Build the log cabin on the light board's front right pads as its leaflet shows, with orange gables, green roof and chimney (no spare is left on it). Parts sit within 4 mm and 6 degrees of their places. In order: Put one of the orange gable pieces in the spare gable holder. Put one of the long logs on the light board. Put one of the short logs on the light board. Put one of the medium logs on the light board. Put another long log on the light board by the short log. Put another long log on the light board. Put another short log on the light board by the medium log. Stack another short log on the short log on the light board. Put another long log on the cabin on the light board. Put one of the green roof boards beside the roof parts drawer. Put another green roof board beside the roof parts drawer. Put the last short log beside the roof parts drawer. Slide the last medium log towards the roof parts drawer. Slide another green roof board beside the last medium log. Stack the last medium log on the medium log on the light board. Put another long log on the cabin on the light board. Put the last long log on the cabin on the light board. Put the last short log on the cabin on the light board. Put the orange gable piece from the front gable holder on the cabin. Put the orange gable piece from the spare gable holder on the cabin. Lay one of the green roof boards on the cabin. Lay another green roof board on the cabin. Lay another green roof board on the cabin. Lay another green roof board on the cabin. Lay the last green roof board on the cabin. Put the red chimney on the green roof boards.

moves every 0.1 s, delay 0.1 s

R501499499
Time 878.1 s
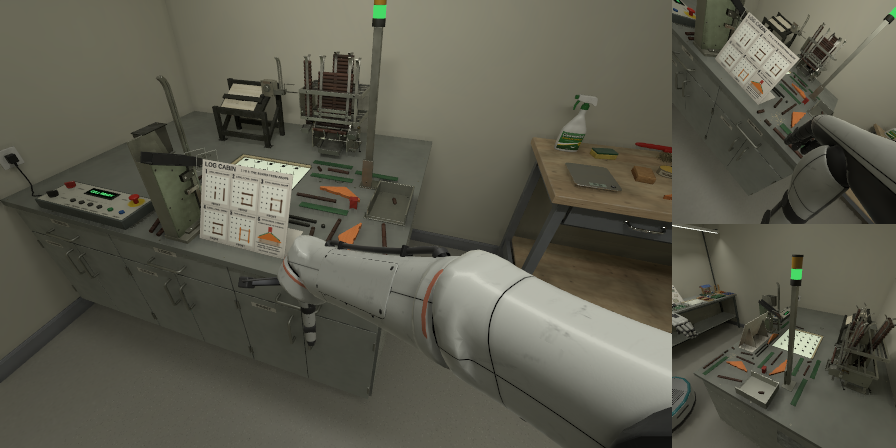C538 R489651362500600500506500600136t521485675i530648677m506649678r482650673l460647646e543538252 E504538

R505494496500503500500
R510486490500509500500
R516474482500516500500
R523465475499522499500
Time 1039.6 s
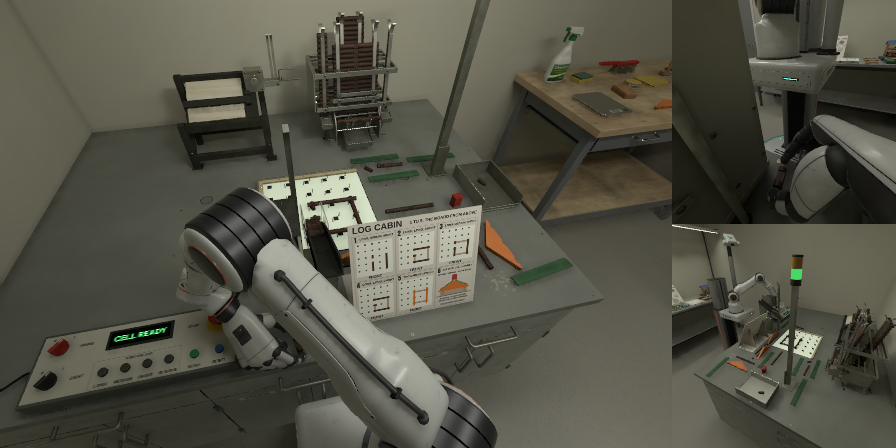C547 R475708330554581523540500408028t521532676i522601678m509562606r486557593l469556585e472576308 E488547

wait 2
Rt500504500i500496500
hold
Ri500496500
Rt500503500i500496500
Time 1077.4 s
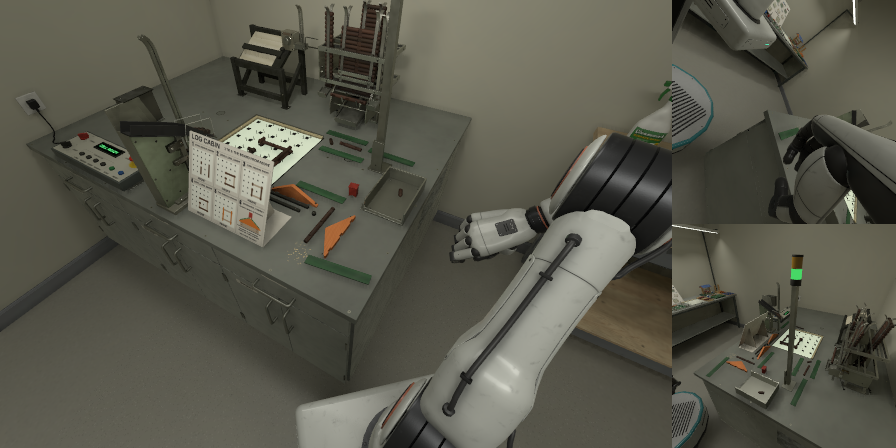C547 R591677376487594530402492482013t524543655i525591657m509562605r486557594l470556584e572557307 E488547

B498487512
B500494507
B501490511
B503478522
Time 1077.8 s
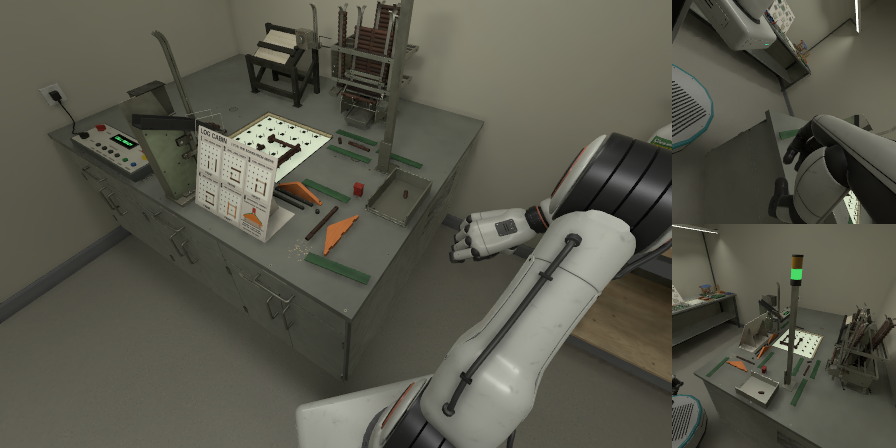C547 R591676376487594531402492482013t524543655i525591657m509562605r486557594l470556584e573556306 E488547

B504466534
B506456544
B508448553
B510442559
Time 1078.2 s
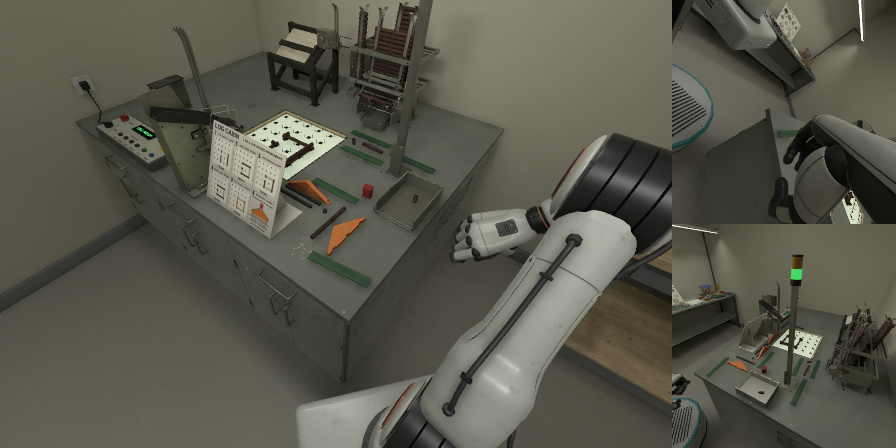C547 R591676376487594531402493482013t524543655i525591657m509562605r486557594l470556584e574556307 E488547

B510438564
B510437565
B510438565
B510441562
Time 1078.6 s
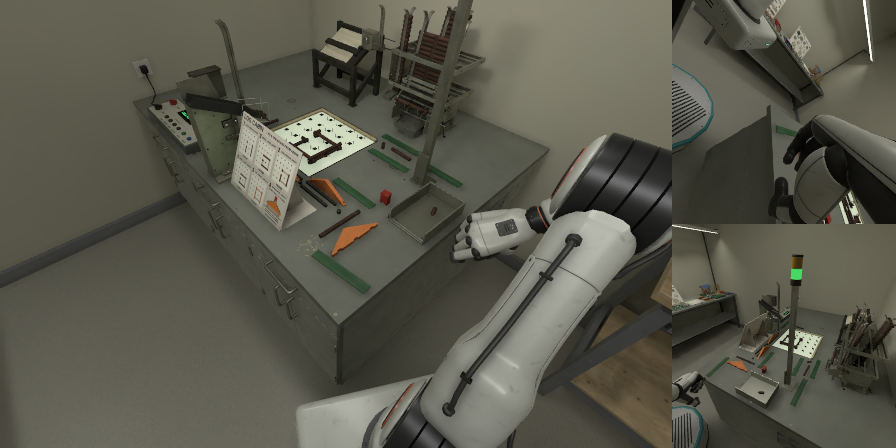C547 R591676376487594531402493482013t524543655i525591657m509562605r486557594l470556584e573557307 E488547

B509445557
B508452549
B506461541
B504471530
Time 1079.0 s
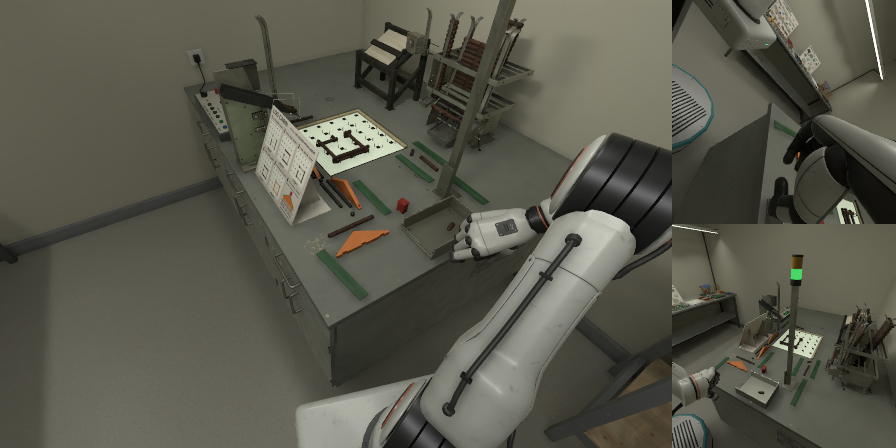C547 R591677376487594530402492482013t524543655i525591657m509562605r486557594l470556584e572557306 E488547

B502483518
B501493507
B502493504
B504484506
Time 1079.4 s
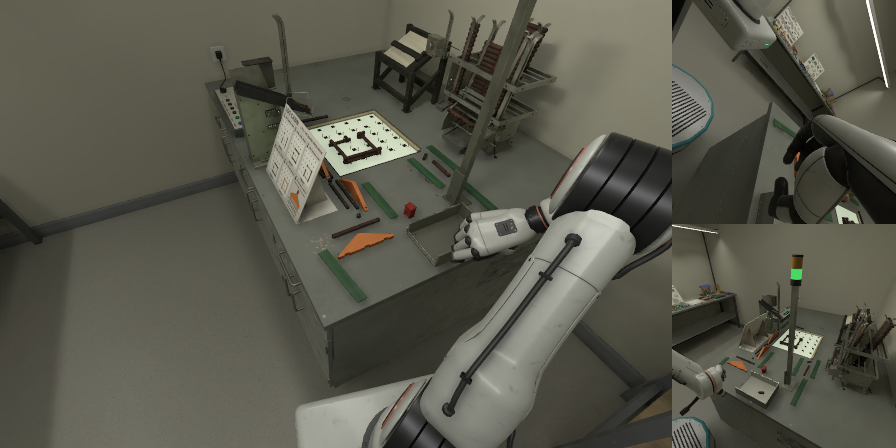C547 R590677375487594530402492482013t524543655i525591657m509562605r486557594l470556584e572556306 E488547

B506473511
B509464515
B511456519
B513448523
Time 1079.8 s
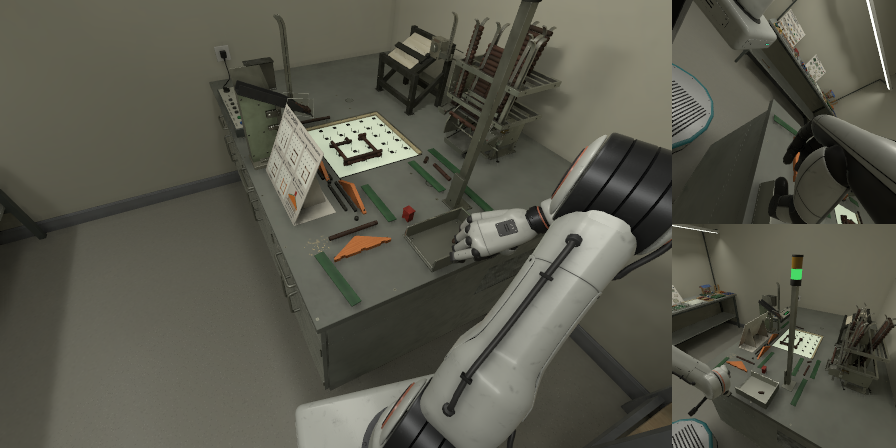C547 R591676376488594531402493482013t524543655i525591657m509562605r486557594l470556584e573556307 E488547

B515443526
B517439527
B517437528
B517436528
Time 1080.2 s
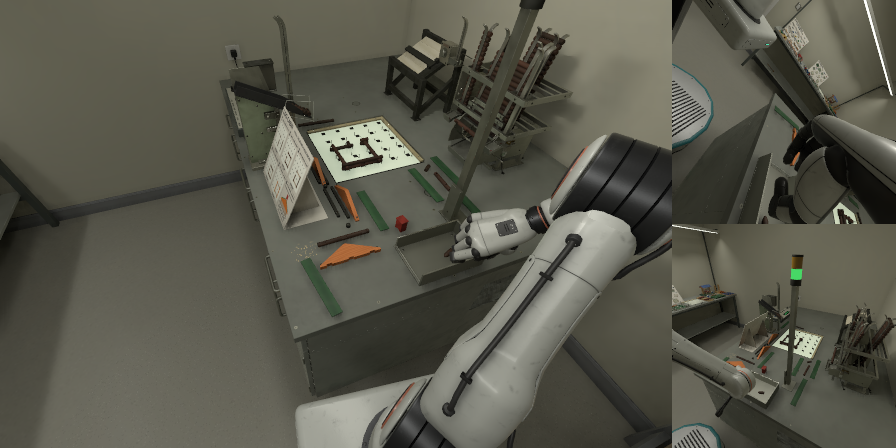C547 R591676376487594531402493482013t524543655i525591657m509562605r486557594l470556584e573556307 E488547

B516437528
B516439527
B515445525
B513450523
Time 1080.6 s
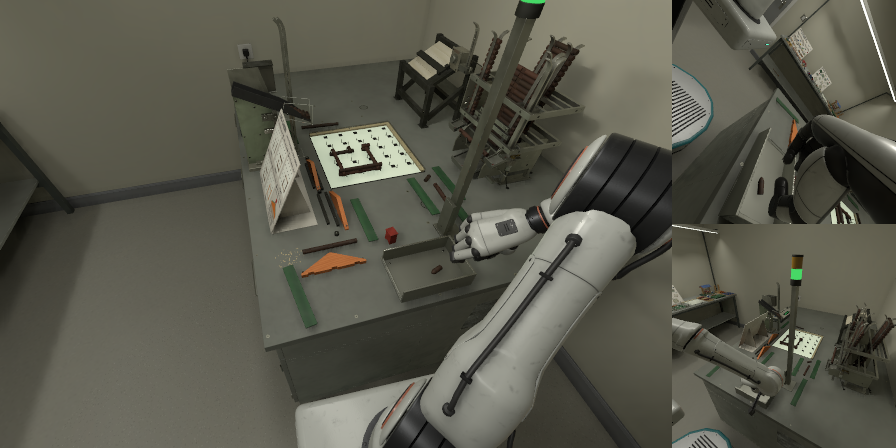C547 R591677376487594530402492482013t524543655i525591657m509562605r486557594l470556584e573557306 E488547

B511457519
B509466515
B506476511
B503486506
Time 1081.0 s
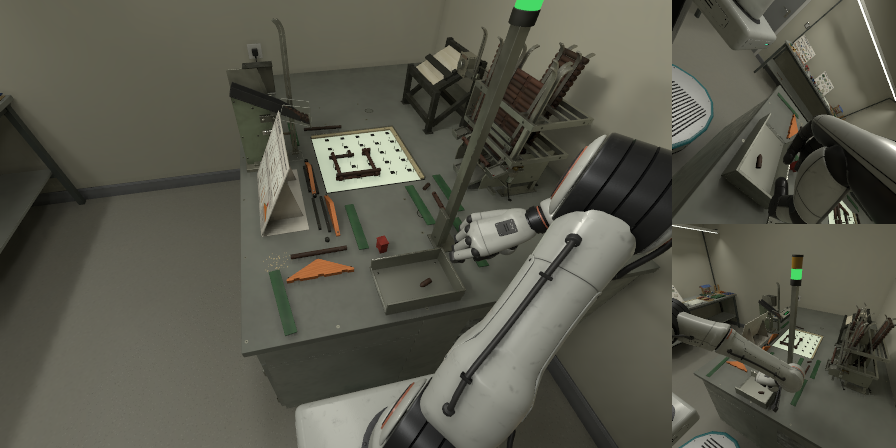C547 R590677375487594530402492482013t524543655i525591657m509562605r486557594l470556584e572557306 E488547

hold
hold
B500500500
B506499500
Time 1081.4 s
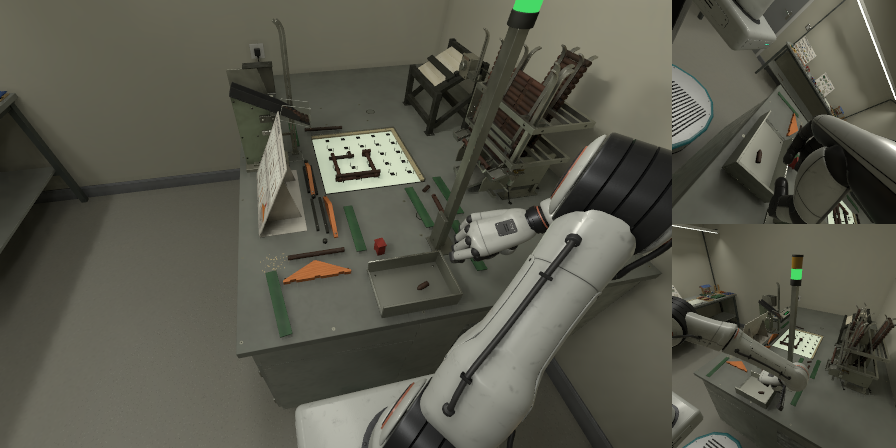C547 R591676376487594530402492482013t524543655i525591657m509562605r486557594l470556584e573556306 E488547

B517500500
B525500500
B523500500
B512500500
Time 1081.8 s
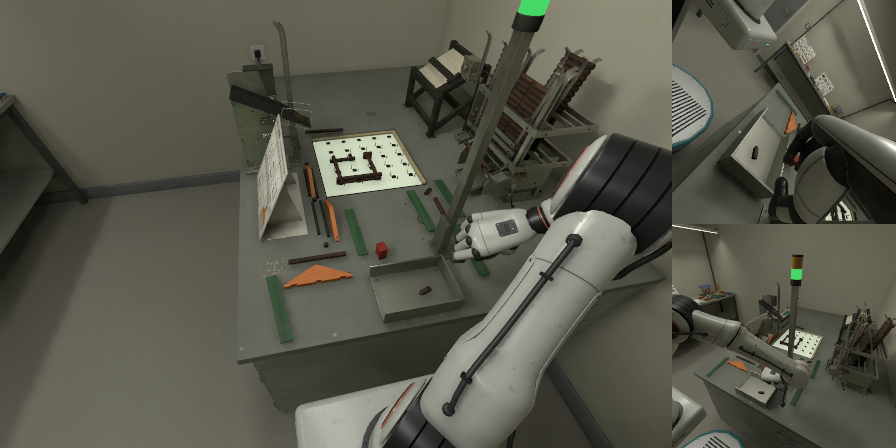C547 R591676376487594531402492482013t524543655i525591657m509562605r486557594l470556584e573557307 E488547

hold
hold
hold
hold
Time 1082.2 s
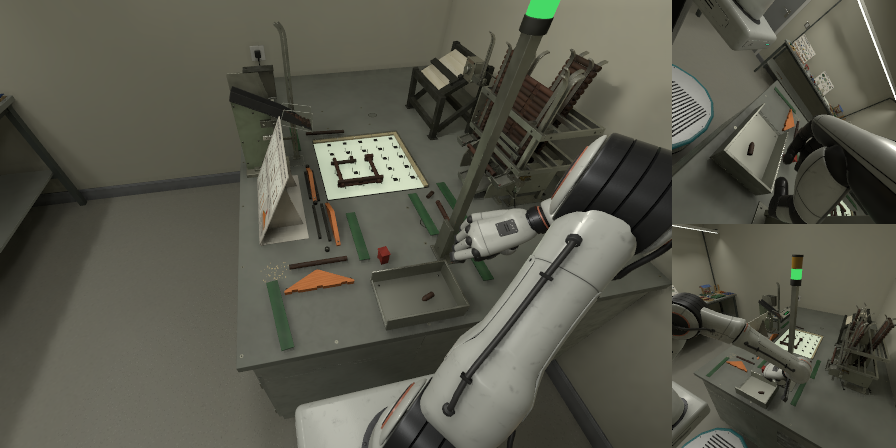C547 R591676375487594531402493482013t524543655i525591657m509562605r486557594l470556584e573556306 E488547

hold
hold
R501500500t500499500
R507506503t500494500i499506500
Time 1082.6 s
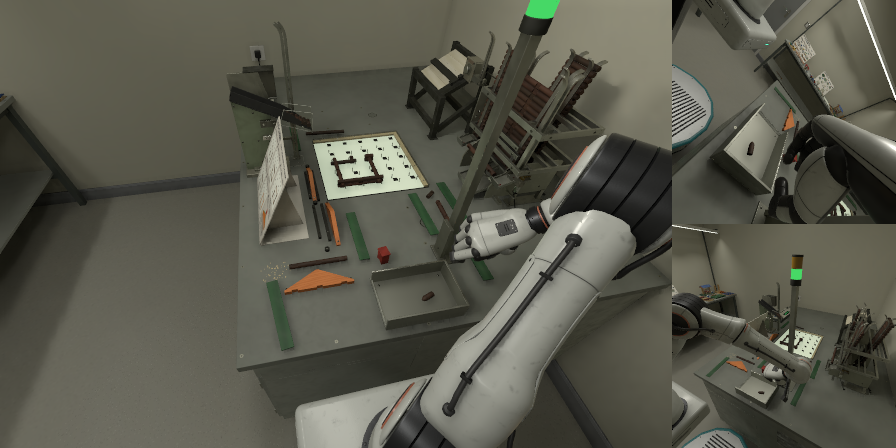C547 R591676376487594531402493482013t524543655i525591657m509562605r486557594l470556584e573557306 E488547

R515514508501501500500t499490501i498509500
R526523514502501500500i499508500
R534529518503501499500t500496500
R538533520504502499500t500499499
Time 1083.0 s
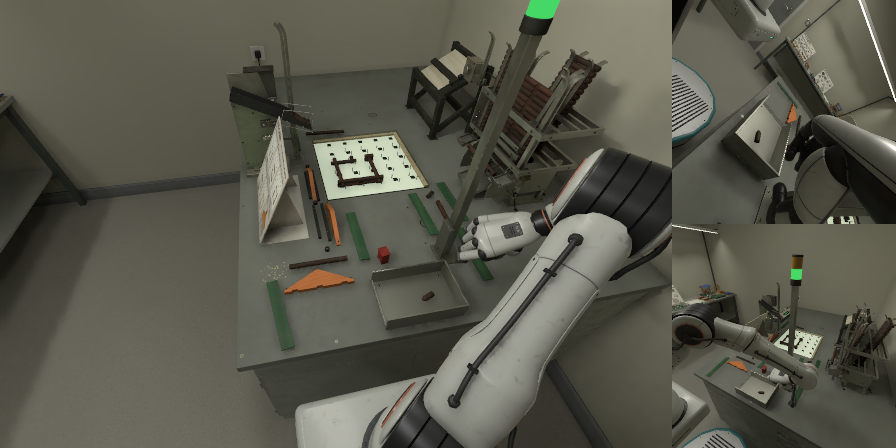C547 R602686382487594532402493483026t523533655i523600657m509562605r486557594l470556584e582567312 E488547

R539535521504503498500
R533536523504502497500
R523532525504501496500
R511524523502500494500
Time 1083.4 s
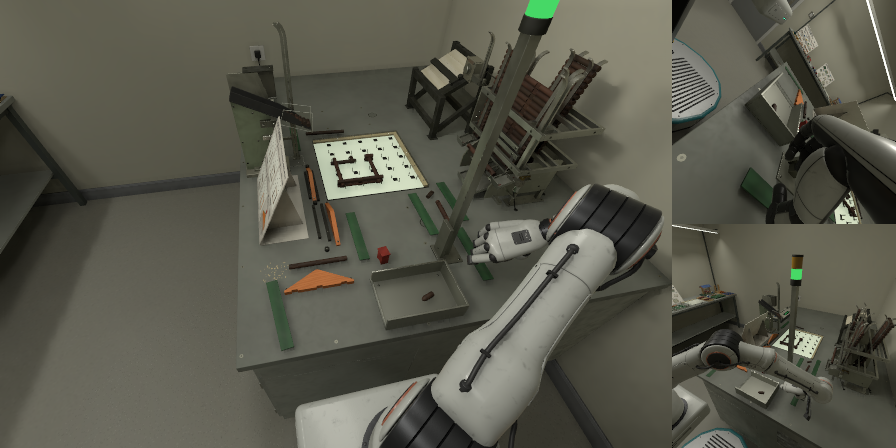C547 R615700391489593536401494485027t524533654i524600657m509562605r486557594l470556584e590582318 E488547

R502516517501499494500
R498507509
hold
hold
